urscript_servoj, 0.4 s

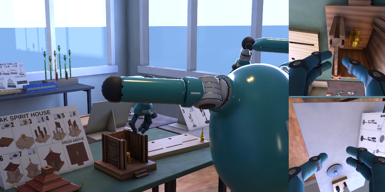R joints 71 111 -41 125 -84 84 -142, 393 -413 325, 34 -16 -93, 94 4 34, 35, tips 0 -26 146, 12 26 146, -12 25 146. L joints 75 81 -62 132 -107 77 161, 426 245 178, 34 -2 -94, 0 100 -2, 19, tips 0 18 146, 12 -17 146, -12 -17 146. Torso joints 473. Camera -867 1232 638, 77 -61 -18, -62 -78 -1
servoj([1.2313, 1.9314, -0.7236, 2.1762, -1.4658, 1.4646, -2.4721]) # right
rq_move(185) # right
set_thumb([0.000, -0.026, 0.146]) # right
set_index([0.012, 0.026, 0.146]) # right
set_middle([-0.012, 0.025, 0.146]) # right
servoj([1.3091, 1.4185, -1.0772, 2.2972, -1.8677, 1.3443, 2.8136]) # left
rq_move(217) # left
set_thumb([0.000, 0.018, 0.146]) # left
set_index([0.012, -0.017, 0.146]) # left
set_middle([-0.012, -0.017, 0.146]) # left
set_torso([0.473])

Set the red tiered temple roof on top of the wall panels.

servoj([1.2311, 1.9302, -0.7236, 2.1761, -1.4664, 1.4654, -2.4716]) # right
set_thumb([0.000, -0.027, 0.146]) # right
set_index([0.012, 0.027, 0.146]) # right
servoj([1.3629, 1.5171, -1.0252, 2.1882, -1.7313, 1.3845, 2.4447]) # left
rq_move(154) # left
set_thumb([0.000, 0.034, 0.145]) # left
set_index([0.012, -0.033, 0.146]) # left
set_middle([-0.012, -0.033, 0.146]) # left
